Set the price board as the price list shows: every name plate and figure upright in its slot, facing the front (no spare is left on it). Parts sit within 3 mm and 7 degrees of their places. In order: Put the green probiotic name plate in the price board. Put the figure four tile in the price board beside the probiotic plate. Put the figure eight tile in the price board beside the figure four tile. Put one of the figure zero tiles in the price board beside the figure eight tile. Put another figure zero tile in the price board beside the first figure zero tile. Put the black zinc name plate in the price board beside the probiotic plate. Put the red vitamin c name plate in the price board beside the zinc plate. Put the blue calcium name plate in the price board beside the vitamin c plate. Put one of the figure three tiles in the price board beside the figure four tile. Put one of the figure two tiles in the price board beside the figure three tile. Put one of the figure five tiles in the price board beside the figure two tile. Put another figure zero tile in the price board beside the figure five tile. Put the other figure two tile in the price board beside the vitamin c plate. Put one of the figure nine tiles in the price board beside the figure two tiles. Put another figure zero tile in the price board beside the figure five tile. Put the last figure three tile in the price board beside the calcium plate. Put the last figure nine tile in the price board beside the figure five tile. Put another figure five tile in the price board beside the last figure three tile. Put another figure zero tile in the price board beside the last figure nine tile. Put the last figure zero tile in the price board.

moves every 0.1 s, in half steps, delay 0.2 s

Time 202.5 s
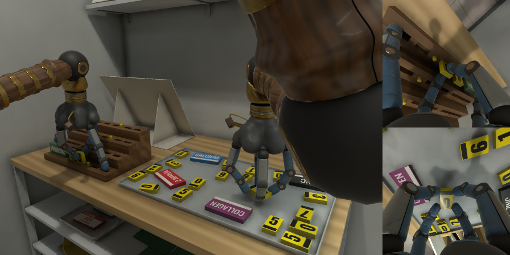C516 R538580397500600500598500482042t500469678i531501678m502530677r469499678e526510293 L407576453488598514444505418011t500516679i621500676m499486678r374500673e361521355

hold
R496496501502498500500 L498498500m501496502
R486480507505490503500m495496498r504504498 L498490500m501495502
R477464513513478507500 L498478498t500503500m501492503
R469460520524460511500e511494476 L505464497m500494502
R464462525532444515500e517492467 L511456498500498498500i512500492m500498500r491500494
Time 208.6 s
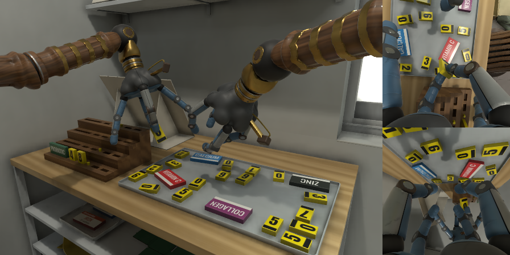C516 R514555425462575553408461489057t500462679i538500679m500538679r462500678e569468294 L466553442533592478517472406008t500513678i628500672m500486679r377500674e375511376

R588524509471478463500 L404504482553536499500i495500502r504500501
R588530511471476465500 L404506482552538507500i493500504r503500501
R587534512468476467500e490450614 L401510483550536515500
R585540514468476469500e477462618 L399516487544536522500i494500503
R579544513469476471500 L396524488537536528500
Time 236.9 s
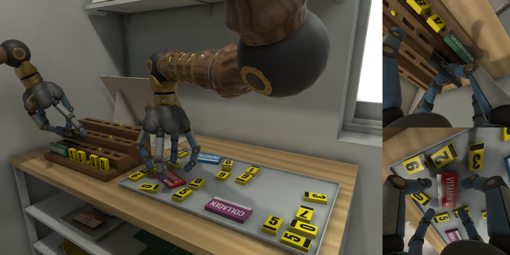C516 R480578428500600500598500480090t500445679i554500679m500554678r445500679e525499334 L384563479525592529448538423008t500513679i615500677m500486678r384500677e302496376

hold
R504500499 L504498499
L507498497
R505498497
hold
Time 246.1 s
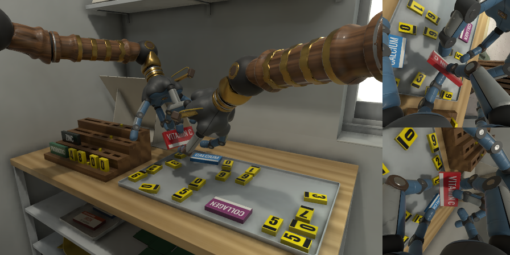C516 R496554430455562564532445577088t500446679i554500678m501553678r446500679e559483289 L483554444536579451544439434008t500514678i633500667m500487678r367500667e378484411

R520488504477512501500 L389472542539528488500i492500505r508500504e395518496
R516500522465520503500 L387474539541532488500i492500504r508500504e402514489
R514510540456530503500 L389478542541532492500i492500504m500508496r507500504e409510487
R516516550451536500500 L389480542540532494500i493500504e414506484
R513522556451538498500 L389482542540534496500i495500503r504500503e414502482
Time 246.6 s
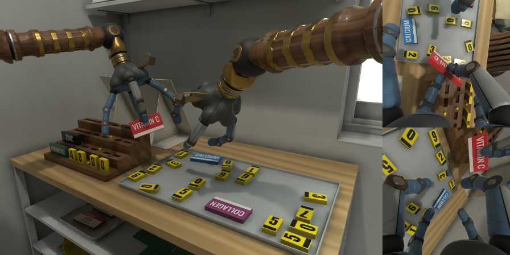C516 R501553433463576553546465582090t500445679i555500679m500554678r445500679e560481298 L454548456535590473518466408008t500514678i621500674m500487678r379500674e349489408

R512524560454538494500e479478637 L389484542541534501500r504500502e416498480
R510528559457540491500e466478638 L391486540540534502500e421496479
R508528559459540489500e442498629 L394486539538534504500e423492477
R507532555464538488500e431502620 L398490536536532506500e429490479
R506536550468538485500e432486618 L405494535533530507500e435490478
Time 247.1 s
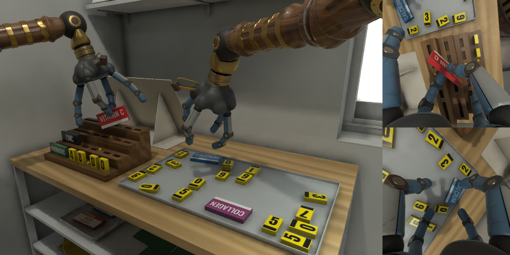C516 R506562449481595526573496568090t500445679i555500679m500554678r445500679e551478332 L424544469532595499486504401008t500514678i616500677m500487678r384500677e325490400

R506536548473536484500e430474616 L406496537535530509500e438488476
R506536546475532484500 L401502540536532512500e434484472
R506536538481526486500 L403516545536532514500e442486473
R504534529488520489500 L413534551530526513500e459490479
R506528520493512492500 L444546543521516508500
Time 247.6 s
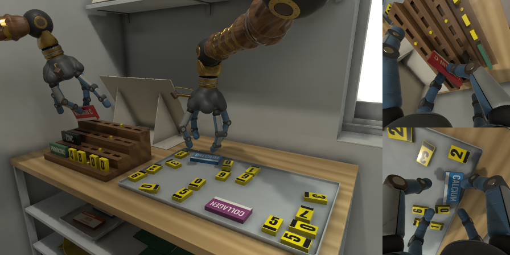C516 R508572461497600503591502542090t500445679i555500679m500554678r445500679e532472360 L397545481526594522455532417008t500514678i616500677m500487678r384500677e305487391

R506520509 L484548527509508504500
R505514503 L508538512
L510516502
hold
L501496496500498500500
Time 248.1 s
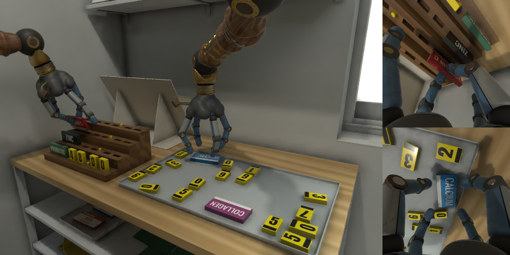C516 R509578465500600499593500537090t500445679i555500679m500554678r445500679e524472367 L391556489525593528447537424008t500514678i616500677m500487678r384500677e305488389

hold
hold
hold
L505498497
R503498497 L507498495
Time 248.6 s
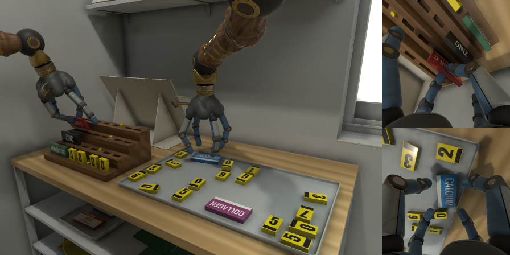C516 R509578464500600500593500537090t500445679i555500679m500554678r445500679e524472367 L391556489524593529448537423008t500514678i616500677m500487678r384500677e305488389

hold
R503498497 L503496497
hold
hold
R505498497500500498500 L500500498
R520498502504500493500 L500506498500502500500
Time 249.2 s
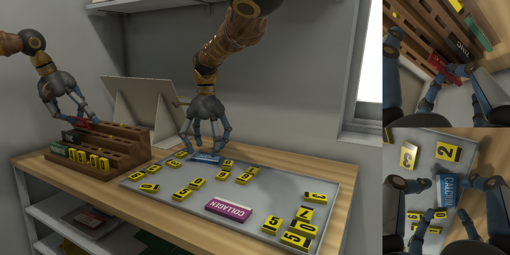C516 R509578464500600500593500537090t500445679i555500679m500554678r445500679e524472367 L392556489524593529448537423008t500514678i616500677m500487678r384500677e305488390

R537498510507500487500 L500510498498502500500
R546500514508500483500 L500506500
R546504514508500481500 L498502500
R535512509505500485500 L496500499
R522516505504500491500 L498500500502500502500
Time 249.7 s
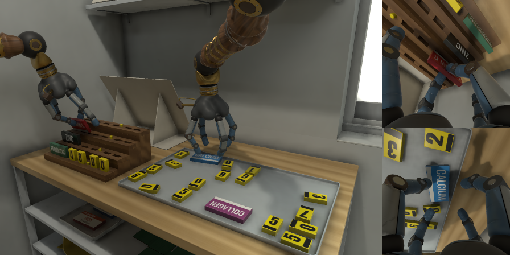C516 R518578468511599504592489537090t500445679i555500679m500554678r445500679e524471367 L391558489525593527447537423008t500514678i616500677m500487678r384500677e306488390

R510510500 L502500498503498505500
R505504497 L505502495505496507500
L506500493
R501502494m500500501 L504500493
R496502489 L501498496497500503500
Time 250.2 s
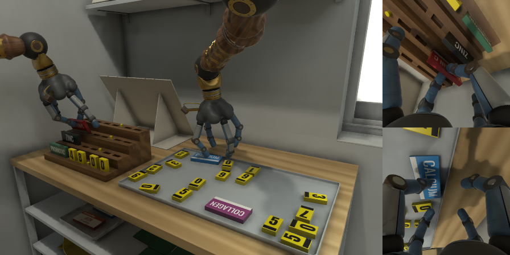C516 R522581469516599506592483537089t500446678i555500679m500554678r445500679e522471368 L391559489521593530447536423008t500514678i616500677m500487678r384500677e307489390

R490502481t500499501 L502498500493500505500
R487502477 L505498505486500509500
R487502477 L509500508481500514500e538460570
R493502484t500496501 L512500513476500515500
R498500491 L514502513474500517500t500495498m500505497
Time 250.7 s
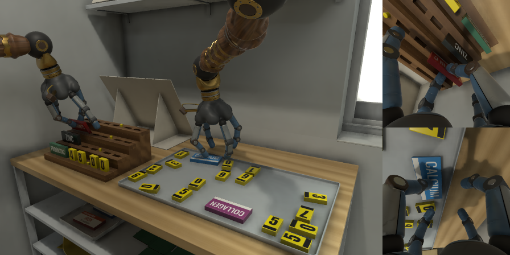C516 R520581466516598507592483536087t500448678i555500679m500554679r445500679e526473365 L392559489516596522445528421008t500514678i616500677m500487678r384500677e311484398

R499490496e501490506 L512506511478500516500t500498499m500502499
R495478495500500500500t500495501 L510508508483500513500t500501500m500499500
R474474486496500509500t500498500 L505502503491500506500t500502500m500499500
R452480475492500519500t500501500 L500498498t500502500m500498500
R446494474492500521500
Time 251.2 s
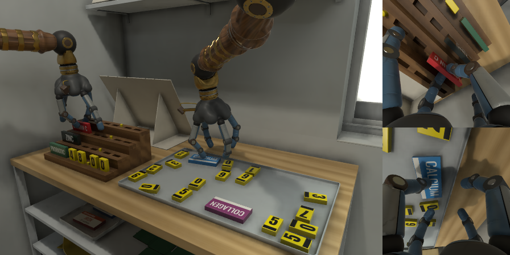C516 R519579465516598507591483536091t500444679i555500679m500554679r445500679e528472364 L394561492504600504444505418009t500515678i616500677m500486678r384500677e322477411

R454504478492500519500
R472506486495500513500
hold
Lm500498501
hold
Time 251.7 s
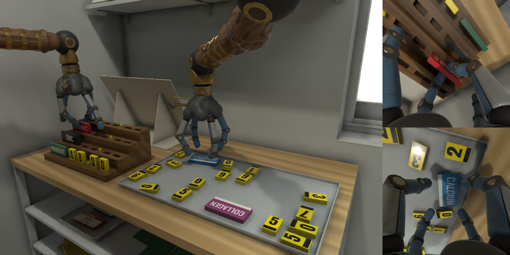C516 R507578460501600500593499537090t500445679i555500679m500554679r445500679e528474362 L394561492503600503443504418011t500517679i616500677m500486678r384500677e323476412

R502498498500500498500 L501498496
R519498506504500493500 L501490496m500497502
R540500515505500487500 L500480498t500502500m500494502
R551502519506500483500e488484520 L501464496500500502500i507500497m500495500r493500497
R549504519508500481500e488484520 L504452493500498502500t500502500i517500491r482500490
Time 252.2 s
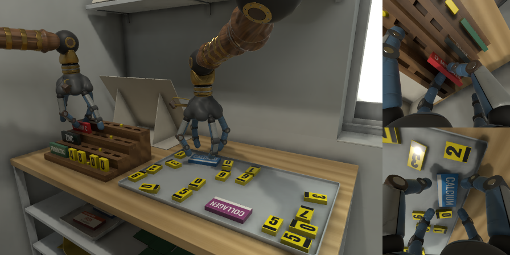C516 R510578461504600502593496537090t500445679i555500679m500554679r445500679e528474363 L394560492503600503443504418013t500517679i616500677m500484679r384500677e323476412

R538510514507500485500e484492517 L507442485500488500500i519500489r480500488
R523516505504500491500 L514438474500474500500t500501500i516500489r482500488
R510510500 L523436460500464502500i513500490r487500491e503494507
R504504499502500498500 L529436451497458505500i510500492r491500493
L532438444498458510500i507500494r495500495
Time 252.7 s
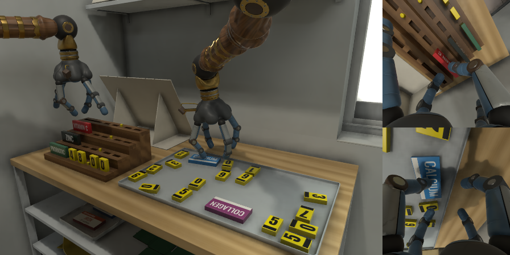C516 R520581466516599506592483537090t500445679i555500679m500554679r445500679e526472366 L396546488502600503455504411020t500519678i636500665m500480678r362500664e320474412

R501504494 L538444438499462512500i504500497r498500498
R498504491 L537452440499470514500i502500498r497500497e530488521
R495504487 L536460446499480516500r497500497e525460536
R495504487 L528466455499488516500r495500496e521446543
R496502491 L522472464497492512500i504500496e520448539
